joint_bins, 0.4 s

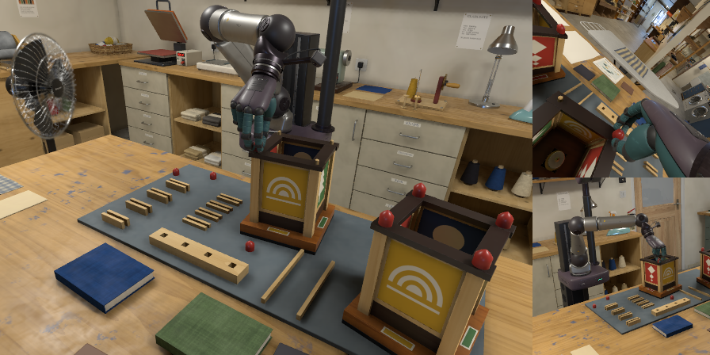R joints 19 43 81 81 -73 68 57, 583 251 229, 0 0 -100, 99 13 0, 13, tips 16 32 124, 24 60 125, 6 61 125, -10 42 58, -21 41 52. Torso joints 614. Base. Camera 1188 607 493, -79 -44 -44, -50 86 5

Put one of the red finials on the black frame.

128 128 128 128 128 128 128 41 128 122 130 129 131 128 127 132 129 128 128 128 128 128 128 128 128 128 128
